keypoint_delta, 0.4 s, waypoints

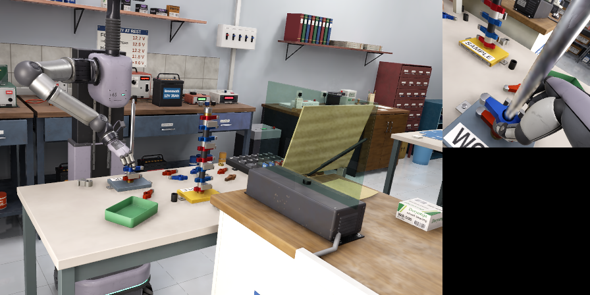R -302 503 1483, 33 90 28, 66 0 -75, 20, tips 13 16 104, 13 60 105, 6 37 53, -8 36 47. Base. Camera 586, 3 26 97, 100 -10 0

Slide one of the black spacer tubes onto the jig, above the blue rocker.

R478483444484500512506500493t500491500i500511500m500499508r500498507 B500500500
